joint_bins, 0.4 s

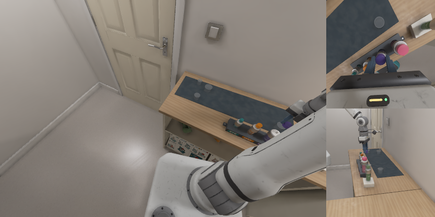R joints 45 18 116 1 41 -2, 391 -333 1032, 6 -5 -100, -70 -72 -1, 29. Torso joints 549. Base. Camera -7 166 1568, 55 12 -83, 22 -98 0

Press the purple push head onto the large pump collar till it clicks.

129 124 142 125 117 133 41 128 128 128 128
